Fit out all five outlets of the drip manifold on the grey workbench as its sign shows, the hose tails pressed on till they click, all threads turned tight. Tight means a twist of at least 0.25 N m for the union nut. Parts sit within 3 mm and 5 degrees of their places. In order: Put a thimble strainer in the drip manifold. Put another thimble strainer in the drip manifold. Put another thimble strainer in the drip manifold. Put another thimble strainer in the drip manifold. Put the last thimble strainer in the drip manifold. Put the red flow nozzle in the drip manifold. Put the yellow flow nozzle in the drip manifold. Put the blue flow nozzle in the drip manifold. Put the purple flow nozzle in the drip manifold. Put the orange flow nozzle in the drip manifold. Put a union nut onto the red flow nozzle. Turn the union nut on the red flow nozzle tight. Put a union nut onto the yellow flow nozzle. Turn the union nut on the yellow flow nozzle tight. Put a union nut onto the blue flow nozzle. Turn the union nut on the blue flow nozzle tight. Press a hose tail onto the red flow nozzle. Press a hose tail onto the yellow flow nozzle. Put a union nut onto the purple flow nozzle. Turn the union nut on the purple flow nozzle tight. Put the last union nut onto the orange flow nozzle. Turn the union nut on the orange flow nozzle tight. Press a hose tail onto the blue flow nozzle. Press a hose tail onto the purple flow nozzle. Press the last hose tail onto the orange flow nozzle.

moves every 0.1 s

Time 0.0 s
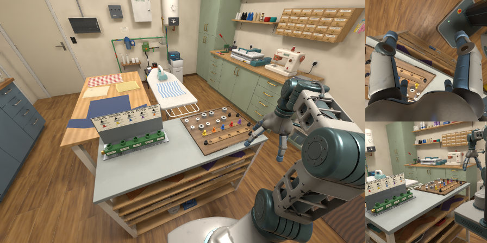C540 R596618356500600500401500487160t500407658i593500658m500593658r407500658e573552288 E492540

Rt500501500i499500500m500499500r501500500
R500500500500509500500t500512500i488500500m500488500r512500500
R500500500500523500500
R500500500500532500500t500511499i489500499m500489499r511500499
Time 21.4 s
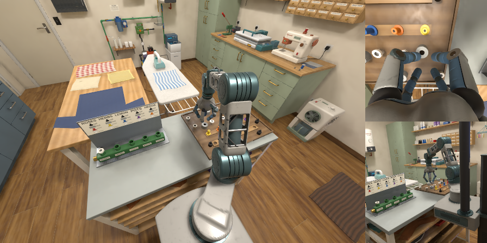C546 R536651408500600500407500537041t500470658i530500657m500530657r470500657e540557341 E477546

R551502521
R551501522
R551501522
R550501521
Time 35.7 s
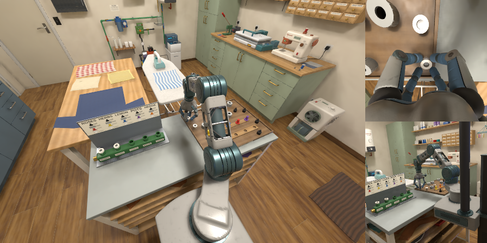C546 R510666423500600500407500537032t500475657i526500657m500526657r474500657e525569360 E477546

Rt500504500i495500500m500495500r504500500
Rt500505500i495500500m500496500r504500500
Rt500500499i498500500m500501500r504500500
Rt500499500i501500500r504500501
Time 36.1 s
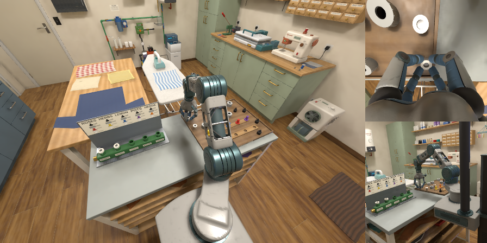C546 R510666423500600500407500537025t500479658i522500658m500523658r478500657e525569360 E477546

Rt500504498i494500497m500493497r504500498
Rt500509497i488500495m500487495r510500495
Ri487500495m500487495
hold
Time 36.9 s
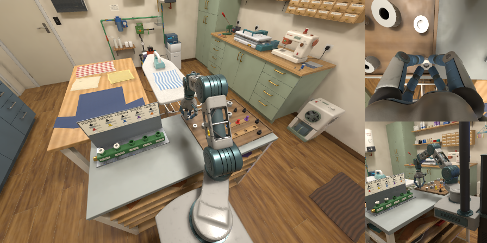C546 R510662423500600500407500537022t500480657i521500658m500522657r479500657e525568358 E477546

R493459486
R487462473
R482470461t500509496i486500494m500486494r511500495
R477478455t500510496i485500493m500485493r512500494
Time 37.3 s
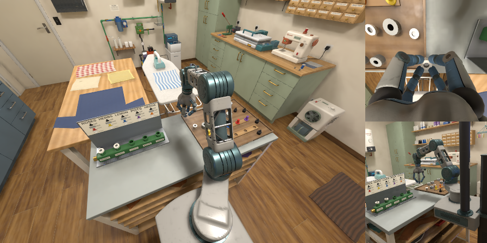C546 R505647413500600501407500537022t500480657i521500658m500521657r479500657e525559347 E477546

R473484453t500510495i484500492m500484492r513500493
R468488455
R463490458r513500494
R458493463
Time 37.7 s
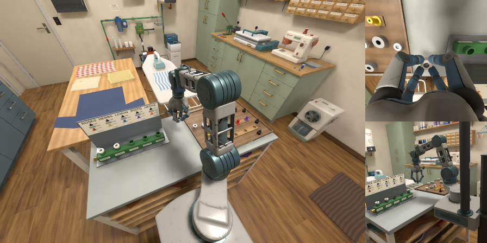C546 R492641394500600501407500537022t500481657i521500657m500521657r480500657e524553333 E477546

R454495467
R450497472
R448499475
R448500478
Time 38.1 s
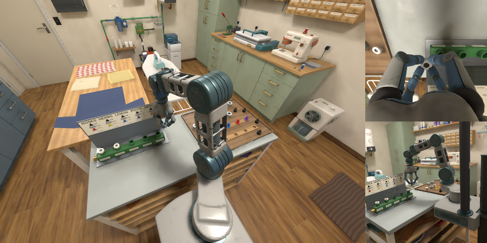C546 R472639382500600501407500537022t500481657i520500657m500521657r480500657e516552329 E477546

R448500479
R447500479
R447501478e471506502
R448501478
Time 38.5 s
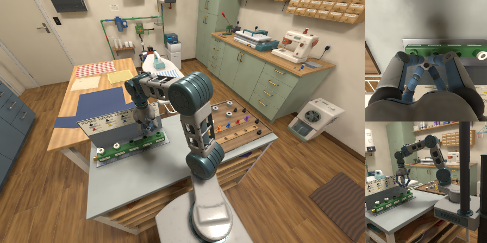C546 R450639373500600500407500537022t500481657i520500657m500521657r480500657e503554329 E477546

R450500479
R455499482m499484492r512500494
R464500485m499484492
R477500490m499484492
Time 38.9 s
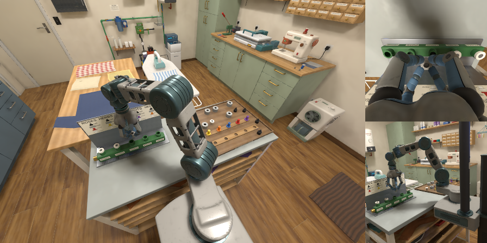C546 R433639366500600500407500537022t500481657i520500657m500521657r480500657e491556329 E477546

R486500494m499484492
R493500497m499484492
Rm498484492r512500495
Rm498484492
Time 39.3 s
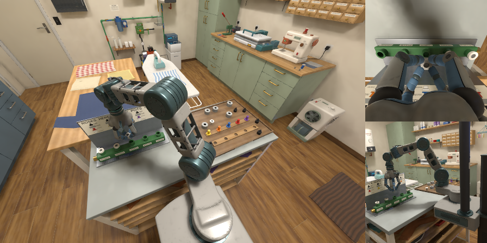C546 R427639364500600500407500537022t500481657i520500657m500521657r480500657e488557329 E477546

R500500501m498484492
Rm498483492
Rm498483492
Rm498483492
Rm498483492
Rm498483492
Rm498483492
Rm498483492
R500504500m498483492
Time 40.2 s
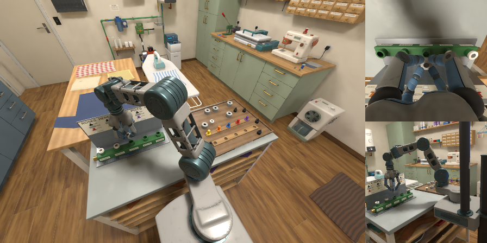C546 R427640364500600500407500537022t500481657i520500657m500521657r479500657e488557329 E477546

R501512500m498483492
R501521500m498483492r511500495
R501527500m498483492
R500526500m498483492
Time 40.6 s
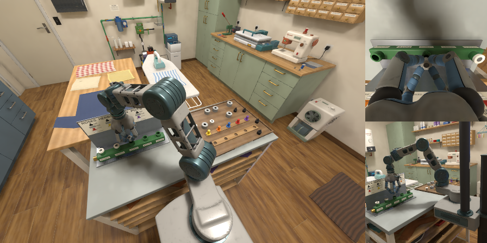C546 R427646364500600500407500537022t500481657i520500657m500521657r479500657e486558330 E477546

R500519499m497483492
R500511500m497483492
R501507500m497483492
R500504500m497483492
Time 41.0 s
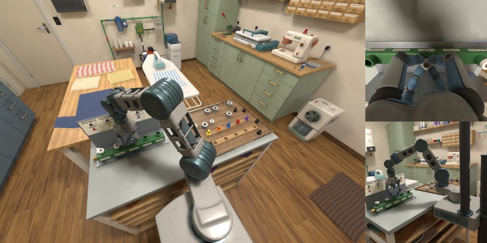C546 R427653364500600500407500537022t500481657i520500657m500521657r479500657e485559331 E477546

Rm497483492
Rm497483492
Rm497483492
Rm497483492
Rt500508496i488500494m498487494r509500496
Rt500503499i496500498m499496498r503500499
Rt500499500i501500500m500501500r499500500
Rt500497500i503500500m500503500r497500500
R501499500t500499500i501500500m500501500r499500500
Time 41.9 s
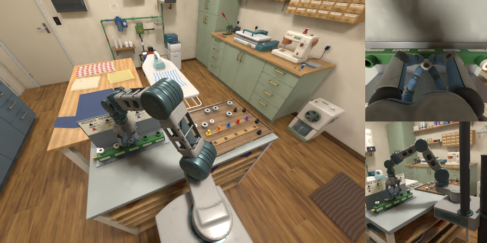C546 R427653364500600500407500537025t500479657i522500658m500523658r478500657e485559331 E477546

R503491501t500498500i502500500m500502500r498500500
R507483503t500493500i507500500m500506500r494500500
R521484509m500506500r493500500
R535490515t500494500
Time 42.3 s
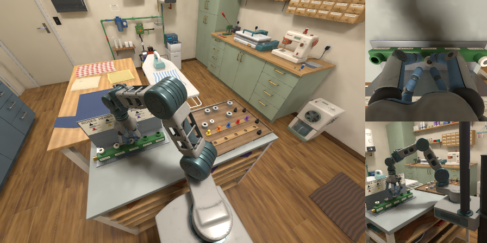C546 R431649365500600500407500537036t500473657i528500658m500528658r473500657e489557331 E477546

R545496519
R549500520
R550502520
R550502521
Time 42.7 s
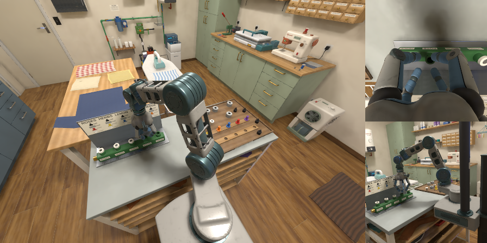C546 R448648372500600500407500537040t500470657i530500658m500530658r470500657e502555331 E477546

R550502521
R550502520
R550501520
R550501521
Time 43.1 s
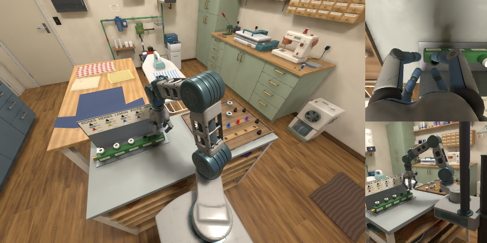C546 R472649382500600500407499537041t500470657i530500658m500530658r470500657e514553332 E477546

R550502521
R549502521
R550502521e524501506
R550501520e524502506
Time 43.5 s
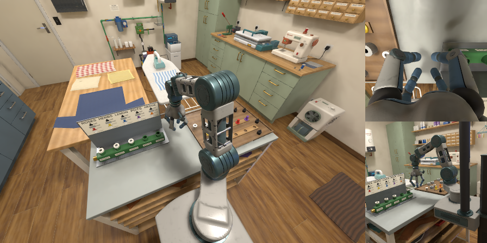C546 R493650390500600500407500537041t500470657i530500658m500530658r470500657e524553333 E477546

R550501520
R549502520
R549502521
R550501521
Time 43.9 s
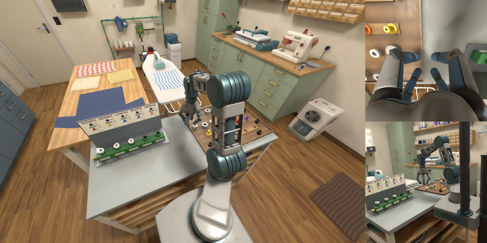C546 R511650398500600500407500537041t500470657i530500658m500530658r470500657e533555336 E477546

R550501521
R549502520
R550502520
R549501520
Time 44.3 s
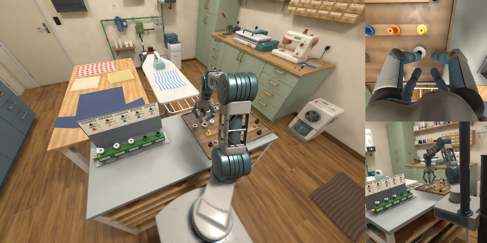C546 R534651407500600500407500537041t500470657i530500658m500530658r470500657e541557341 E477546

R542501518
R533501514
R522501509
R514500506
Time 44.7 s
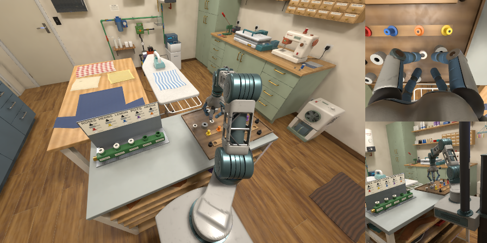C546 R549651413500600500407500537041t500470657i530500658m500530658r470500657e547560346 E477546

R506500503
R502500501
hold
R500500500
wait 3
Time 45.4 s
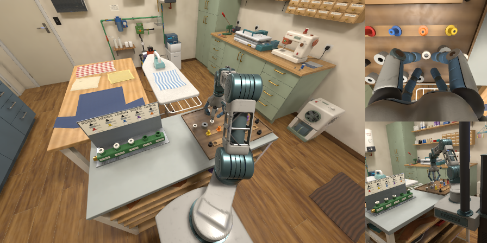C546 R551652414500600500407500537041t500470657i530500658m500530658r470500657e547561347 E477546

R499511500
R499522501
R499530501
R500530500i499500500m500499500
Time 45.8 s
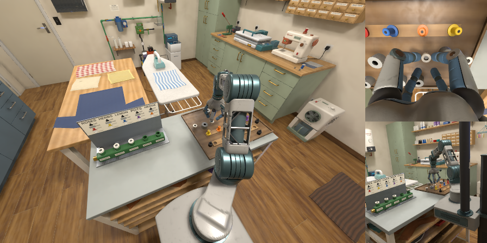C546 R551659414500600500407500537041t500470657i530500658m500530658r470500657e547563349 E477546

R500523499t500503499i494500498m500494498r505500498
R500513499t500499500i499500500m500499500r501500500
R500505500t500503499i494500498m500494498r506500498
Rt500506498i490500496m500490496r510500497
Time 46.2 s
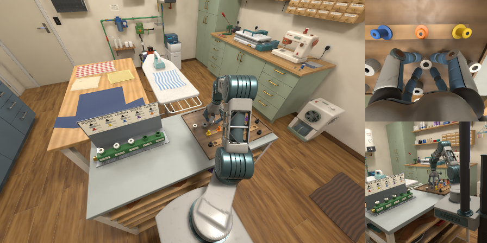C546 R551666414500600500407500537037t500471657i527500657m500527657r473500657e547564352 E477546

Rt500510496i486500494m500486494r514500494
Rt500498501i501500501m500501501r498500501
Rt500499501i499500500m500500501r501500500
Rt500502499i493500497m500495498r507500497
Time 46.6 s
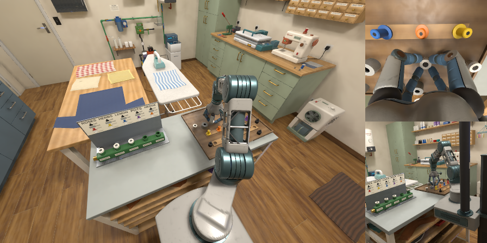C546 R551666414500600500407500537029t500474656i522500656m500522655r476500655e547564352 E477546

Rt500507497i489500495m500490495r511500495
Rt500507498i489500496m500490496r511500496
hold
Ri490500496m500492497
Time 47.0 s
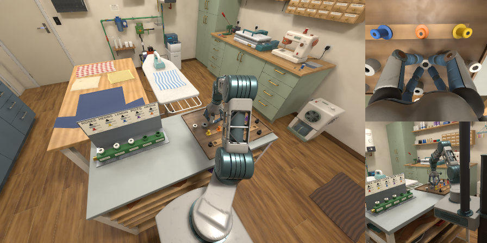C546 R551666414500600500407500537023t500477655i520500655m500519654r479500655e547564352 E477546

hold
hold
R500490500r510500495
R499479499
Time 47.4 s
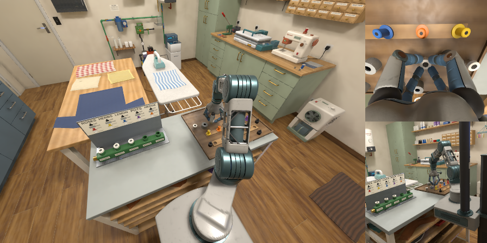C546 R551663414500600500407500537023t500477656i520500655m500519655r479500655e547564351 E477546

R494467497
R486462494
R473466489
R461476484e487488481
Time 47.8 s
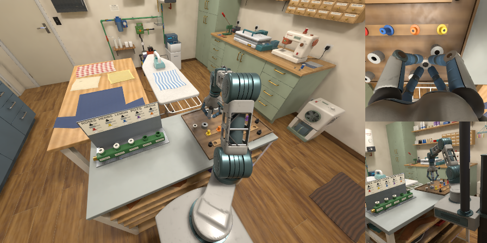C546 R543649411500600501407500537023t500477656i520500655m500519655r479500655e544559344 E477546

R452485481
R451490479
R450493479
R450493480
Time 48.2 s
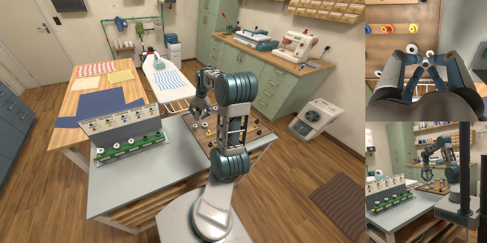C546 R522645403500600501407500537023t500477656i520500655m500519655r479500655e537555337 E477546

R450493480
R450492479
R450492479
R450493480
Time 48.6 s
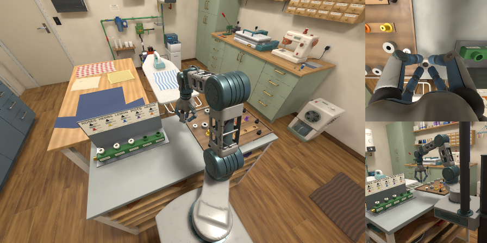C546 R501642394500600501407500537023t500477656i520500655m500519655r479500655e529553332 E477546

R450494480
R450495480
R450496479
R450497479
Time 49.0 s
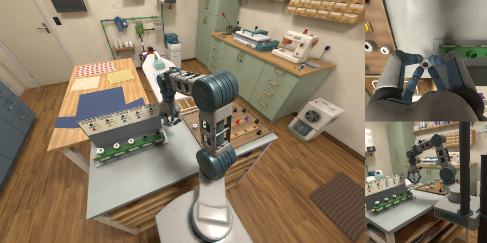C546 R480640386500600501407500537023t500477656i520500655m500519655r479500655e521552330 E477546

R450498479
R450499480
R449500480
R451500480
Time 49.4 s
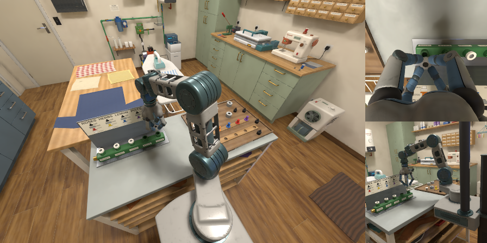C546 R461640378500600500407500537023t500477656i520500655m500519655r479500655e510553329 E477546

R457500482
R466500486
R477500491e488504502
R487500495
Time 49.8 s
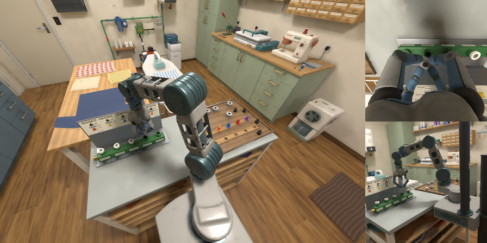C546 R446640372500600500407500537023t500477656i520500655m500519655r479500655e501554330 E477546

R495500498
R498500499
R499500500
hold
Ri489501495r510501496
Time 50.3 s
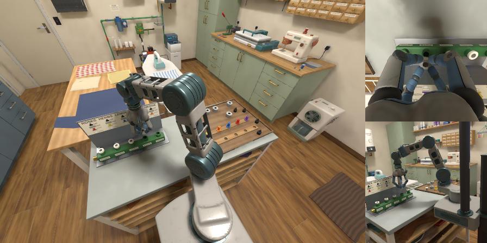C546 R445640371500600500407500537023t500477656i520500655m500519655r479500655e500554330 E477546

hold
hold
R500508500
R499517501
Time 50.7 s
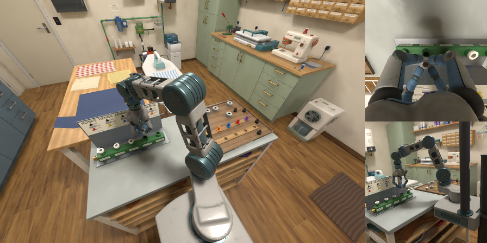C546 R445641372500600500407500537023t500477656i520500655m500519655r479500656e500555330 E477546

R499525501
R499528500i489501495r510501495
R500523500
R500515500
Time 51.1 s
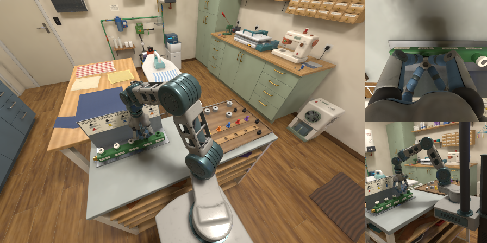C546 R444651372500600500407500537023t500477656i520500655m500519655r479500655e497556332 E477546

R500508500
R500505500
hold
hold
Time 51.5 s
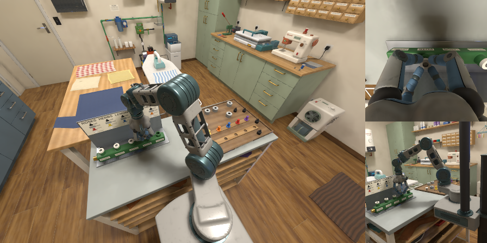C546 R444654372500600500407500537023t500477656i520500655m500519655r479500655e496557333 E477546

hold
Rt500502499i495501498m500496499r505501498
R501500500500499500500t500499500i501500500m500499500r501500500
Rt500498500i502500500m500502500r498500500
R501499500500501500500t500499500i501500500m500501500r499500500
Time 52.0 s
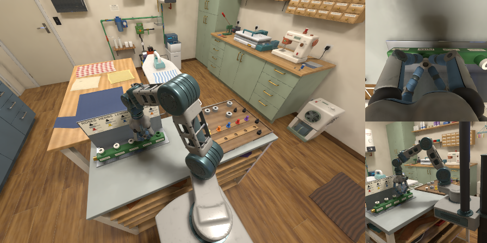C546 R444653372500600500407500536026t500476656i522500656m500520656r478500656e497557333 E477546

R502492501t500498500i502500500m500502500r498500500
R506484502t500498500m500502500r498500500
R519484508t500499500
R532490514t500498501i504500501m500505501r496500501
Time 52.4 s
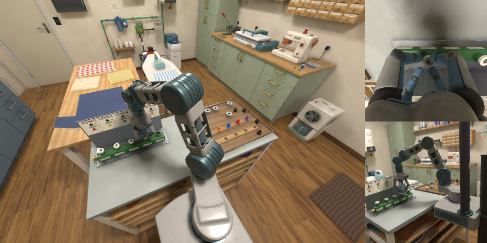C546 R446649373500600500407500537029t500474656i524500656m500522656r476500656e500555332 E477546

R542497518t500497501i505500501m500506501r496500501
R545501520t500497501i505500501r496500501
R547503520m500504501r497500501
R547503520i502500501
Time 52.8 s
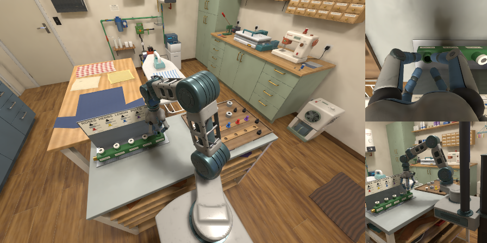C546 R466649381500600500407500537038t500471657i528500657m500528657r472500657e511554332 E477546

R547502520
R547502520
R546502520
R546503519r499500500
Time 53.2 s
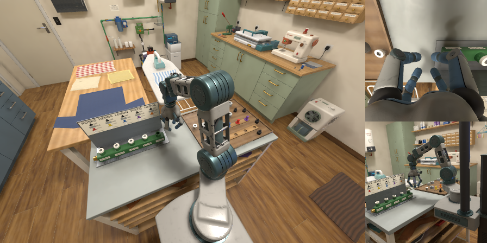C546 R486649389500600500407500537039t500471657i530500657m500529657r471500657e520554334 E477546

R546503519
R547503520
R547502520
R546502519
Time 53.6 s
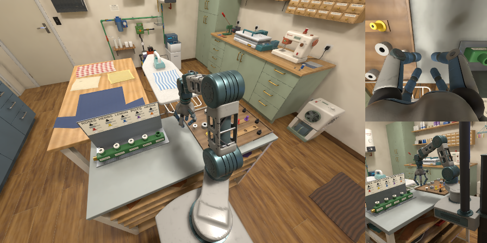C546 R505651397500600500407500537039t500471657i530500658m500529657r470500657e528554336 E477546

R539502516
R531502514
R521501509
R513501506
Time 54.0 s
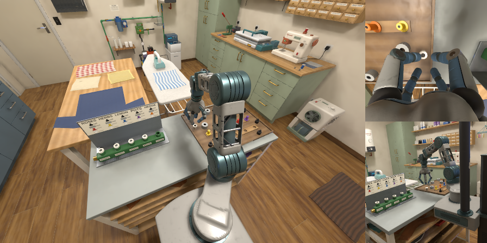C546 R519651403500600500407500537039t500471657i530500658m500529657r470500657e534556339 E477546

R506500503
R502500501
hold
hold
hold
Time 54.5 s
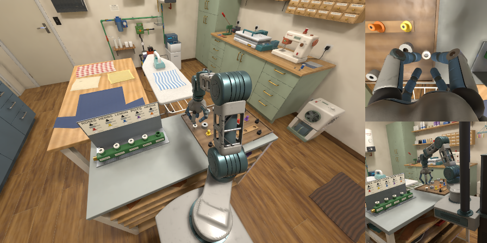C546 R521652404500600500407500537039t500471657i530500658m500529657r470500657e534556340 E477546

hold
R500500500
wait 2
R500511500e503504505
R500523501
R500530501
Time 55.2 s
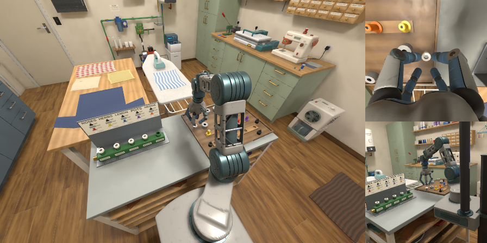C546 R521656404500600500407500537039t500471657i530500658m500529657r470500657e535557342 E477546

R499530500t500499500
R499522499t500502499i495500498m500496498r505500498
R500513500t500501500i498500500m500499500r502500500
Rt500503499i495500498m500496498r505500498
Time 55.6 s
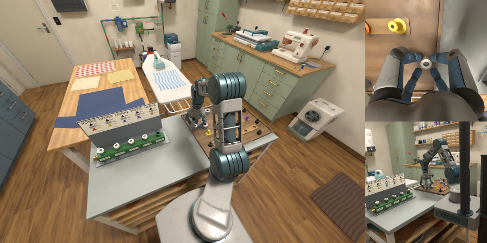C546 R520666404500600500407500537037t500472656i527500657m500527656r472500656e534560346 E477546

R500502500t500505498i491500496m500491497r509500497
Rt500509497i486500494m500486495r513500495
Rt500501502i499500502m500500502r500500502
Rt500495503i506500503m500507504r494500503
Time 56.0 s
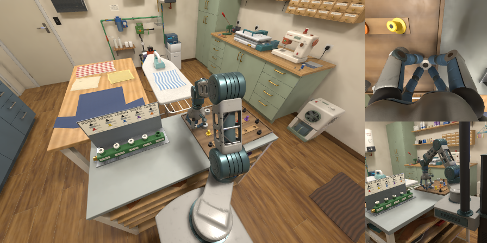C546 R520666404500600500407500537025t500477656i521500655m500520654r478500655e534560346 E477546

Rt500498500i501500500m500502501r501500500
Rt500506497i490500496m500491496r510500496
Rt500511496i485500494m500485494r516500494
Rt500501502i504500502m500499502r498500502
